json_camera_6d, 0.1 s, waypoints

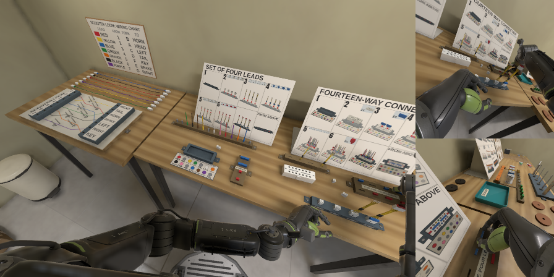R 722 200 617, 19 25 95, 92 28 -26, 10, tips 16 29 125, 15 65 125, 6 44 74, -10 40 66, -21 39 59. L 369 275 514, 89 44 11, -28 72 -63, 6, tips 15 -32 124, 15 -63 125, 7 -43 74, -10 -40 66, -22 -39 59. Base. Head 6 49. Camera 1427, 0 -66 -75
{"right": {"position": [0.722, 0.200, 0.617], "rotation": [0.333, -0.926, 0.181, 0.924, 0.281, -0.259], "gripper": 0.010, "thumb": [0.016, 0.029, 0.125], "index": [0.015, 0.065, 0.125], "middle": [0.006, 0.044, 0.074], "ring": [-0.010, 0.040, 0.066], "little": [-0.021, 0.039, 0.059]}, "left": {"position": [0.369, 0.275, 0.514], "rotation": [0.359, -0.534, -0.765, -0.281, 0.720, -0.634], "gripper": 0.006, "thumb": [0.015, -0.032, 0.124], "index": [0.015, -0.063, 0.125], "middle": [0.007, -0.043, 0.074], "ring": [-0.010, -0.040, 0.066], "little": [-0.022, -0.039, 0.059]}, "base": [0.000, 0.000, 0.000], "head": [0.104, 0.850]}

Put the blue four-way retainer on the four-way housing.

{"right": {"position": [0.723, 0.200, 0.618], "rotation": [0.332, -0.926, 0.181, 0.924, 0.280, -0.261], "gripper": 0.006, "thumb": [0.015, 0.031, 0.125], "index": [0.015, 0.063, 0.125], "middle": [0.006, 0.044, 0.074], "ring": [-0.010, 0.040, 0.066], "little": [-0.021, 0.040, 0.060]}, "left": {"position": [0.369, 0.275, 0.514], "rotation": [0.360, -0.534, -0.765, -0.281, 0.720, -0.635], "gripper": 0.007, "thumb": [0.015, -0.031, 0.124], "index": [0.015, -0.063, 0.125], "middle": [0.006, -0.043, 0.074], "ring": [-0.010, -0.041, 0.064], "little": [-0.022, -0.040, 0.059]}, "base": [0.000, 0.000, 0.000], "head": [0.104, 0.850]}
